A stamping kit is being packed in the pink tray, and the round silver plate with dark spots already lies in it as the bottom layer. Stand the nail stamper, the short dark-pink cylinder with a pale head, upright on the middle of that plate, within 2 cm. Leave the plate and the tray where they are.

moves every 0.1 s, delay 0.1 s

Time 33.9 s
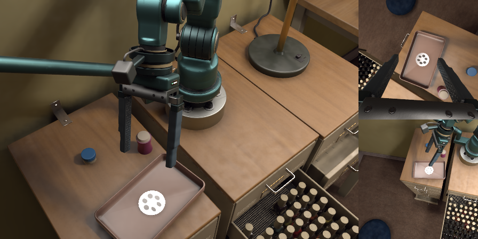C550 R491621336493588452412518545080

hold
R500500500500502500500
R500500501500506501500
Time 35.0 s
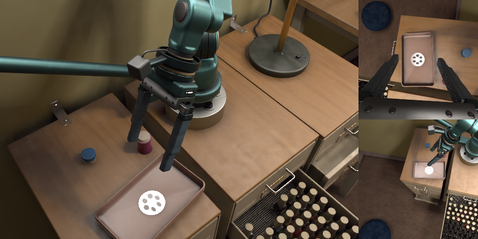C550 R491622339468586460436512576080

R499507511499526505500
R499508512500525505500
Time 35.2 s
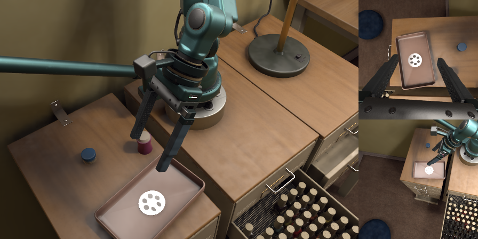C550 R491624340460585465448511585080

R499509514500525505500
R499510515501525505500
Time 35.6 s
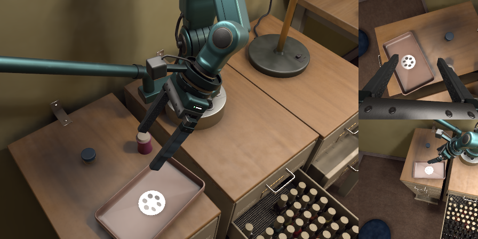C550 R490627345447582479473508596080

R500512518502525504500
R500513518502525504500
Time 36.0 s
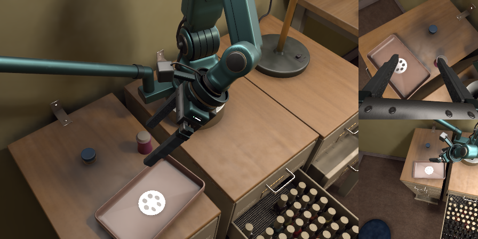C550 R490631351439579497501505600080

R501514520503525504500
R501515521503524504500
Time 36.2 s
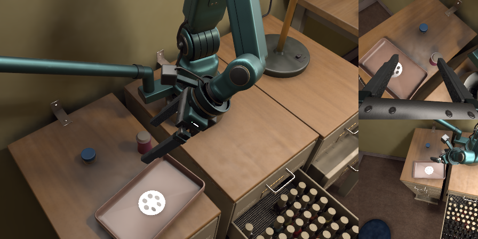C550 R490633354437577507516504599080

R501515521504524504500
R502515520504523504500
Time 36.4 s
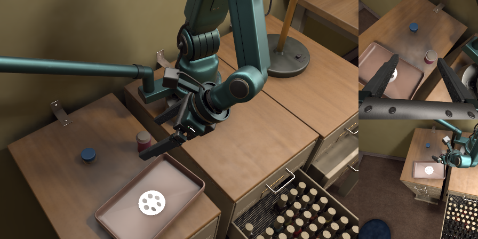C550 R490636358437575517529503596080

R502513518504521503500
R502510515503517502500
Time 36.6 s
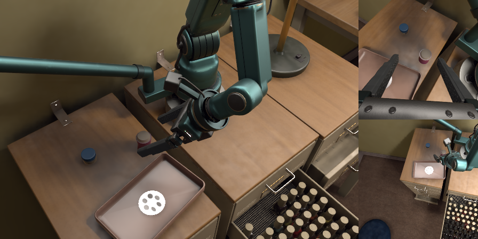C550 R491638361438573528542501591080

R501507510502511501500
hold
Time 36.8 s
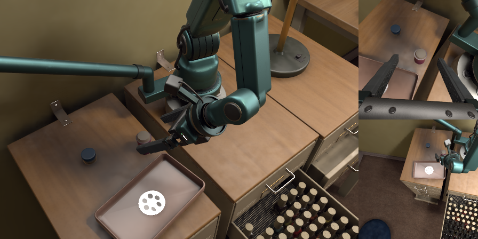C550 R491640363440572535551500586080

R500501502500502500500
hold
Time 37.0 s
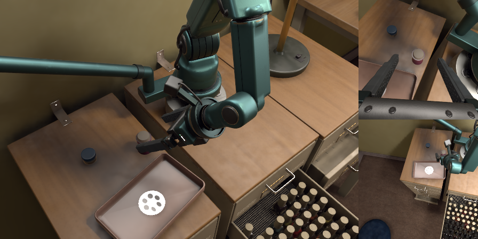C550 R491640364441572537553500585080

hold
R498506502
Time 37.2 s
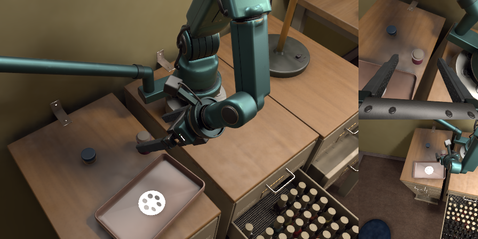C550 R491640364441572537553500585080

R494512504
R489522508
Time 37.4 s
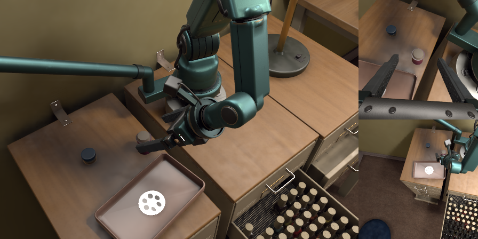C550 R491641364441572537553500585080

R485529510
R484532511
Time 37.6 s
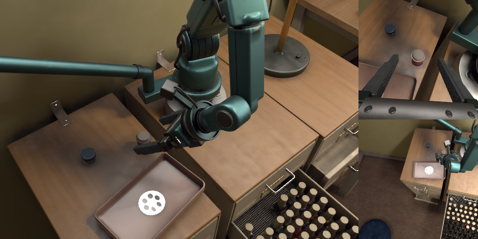C550 R489645366441572537553500585080

R485529511
R489523509
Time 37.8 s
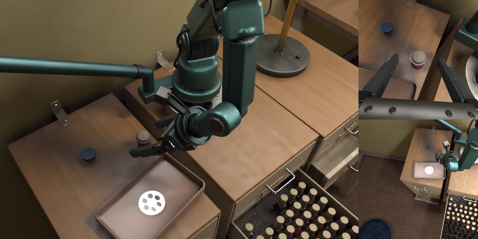C550 R486650368441572537553500585080

R493516506
R496509503
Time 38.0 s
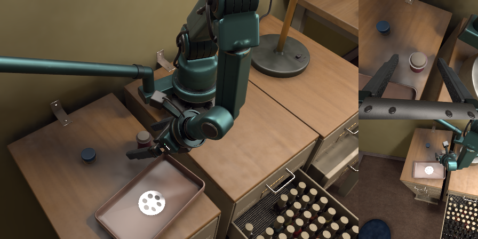C550 R484654369441572537553500585080

hold
R499501500500500500500
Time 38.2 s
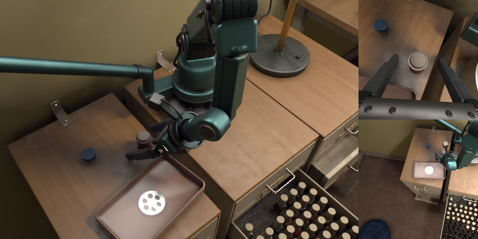C550 R483656369441572537553500585080

R500500500500500500460
R500500500500500500460
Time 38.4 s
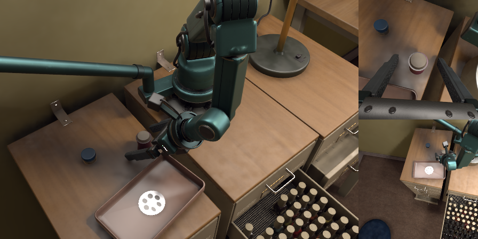C550 R483656369441572537553500585080

R500500500500500500460
R500500500500500500460
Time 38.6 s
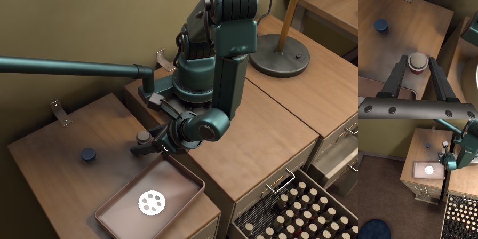C550 R483656370441572537553500585038

R500500500500500500465
hold
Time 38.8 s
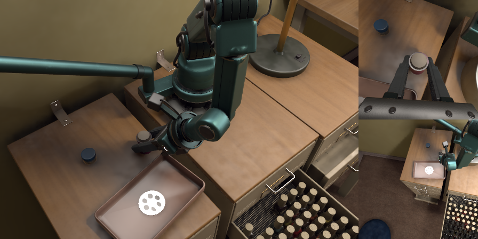C550 R483656370441572537553500585032

R500498500
R500491499500499500500
R501481495500497500500
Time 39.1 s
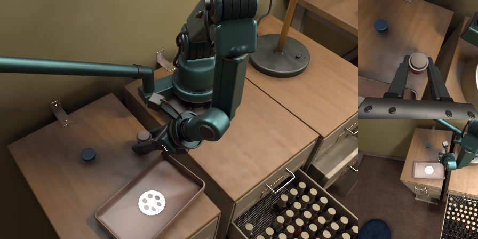C550 R483655370441572537553500585032

R501473486500491500500
R502470477500486500500
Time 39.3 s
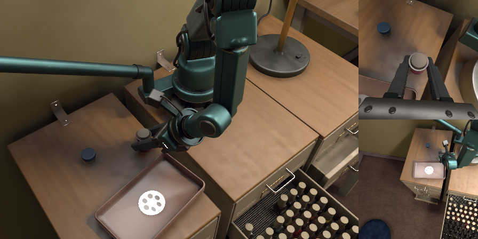C550 R483652369441572536552500586032

R502476475500484501500
R502485478500486501500
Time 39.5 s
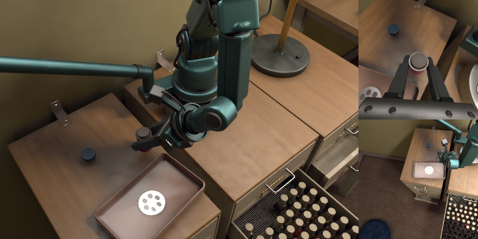C550 R484647365438572530544500590031

R501493487
hold
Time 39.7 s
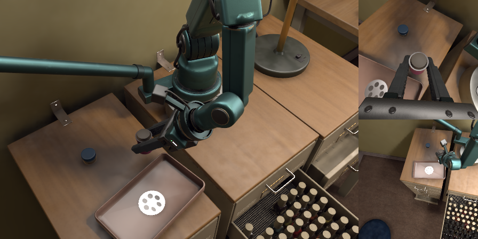C550 R484645361435572525537500593031

hold
R500500499
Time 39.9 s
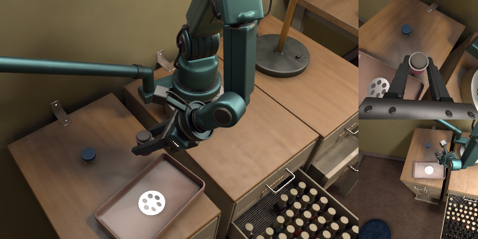C550 R484644360435572524535500594031

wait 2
R501500495500497500500
R502500488500494500500
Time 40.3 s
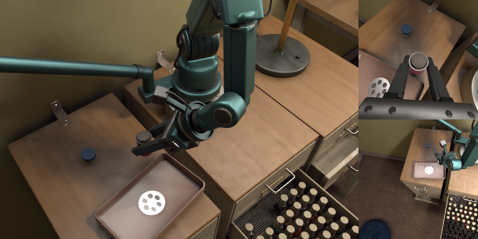C550 R484644360435572524535500594031

R503501478500489500500
R504501469500485500500
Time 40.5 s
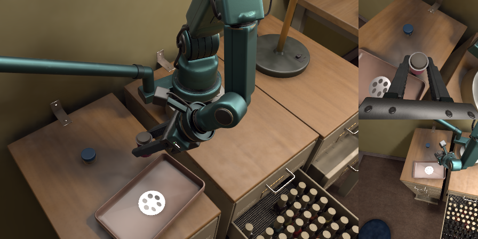C550 R484644359434572523533500595031

R506503462500481500500
R507505458500479500500
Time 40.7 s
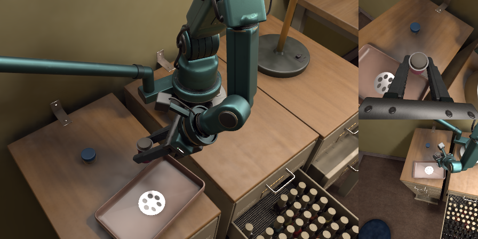C550 R485645354432572518525500597031

R507509457500477500500
R507513458500477499500
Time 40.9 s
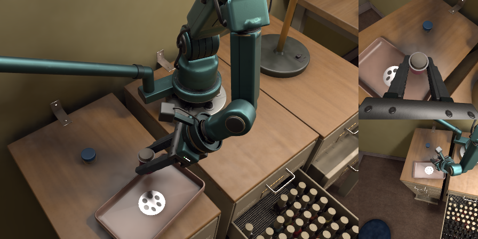C550 R486645347431571510514500599031

R506518465500479500500
R505521474500483499500
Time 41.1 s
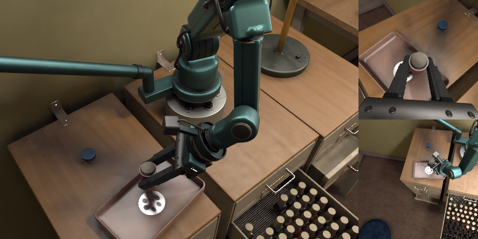C550 R487647340430571501501500600031

R503519484500488499500
R502515492500492499500
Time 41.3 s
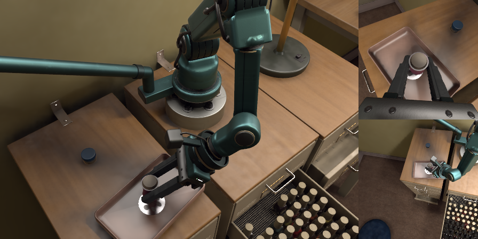C550 R488650335430571493490499599031

R501509497
hold
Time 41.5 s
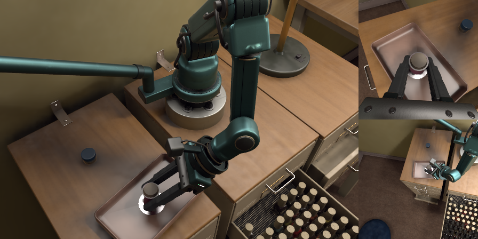C550 R488653333431572489484499599031

hold
hold
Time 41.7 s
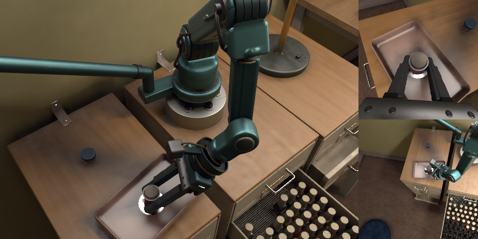C550 R489654333432572488483499599032

hold
R500500500500500500538
hold
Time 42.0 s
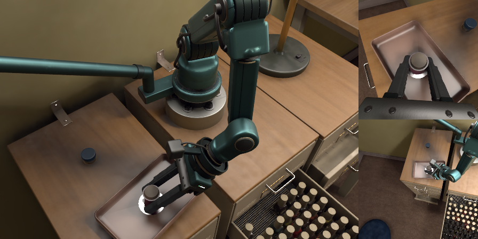C550 R489654333432572488483500599032

hold
hold
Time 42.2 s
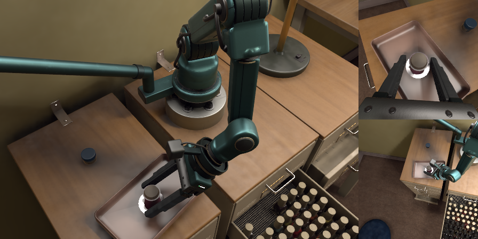C550 R489654333432572488483500599064

R502497500
R505491501
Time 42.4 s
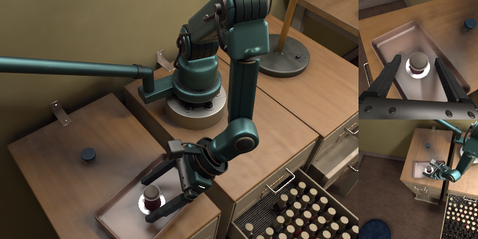C550 R489654333432572488483500599070

R512481501
R519470503
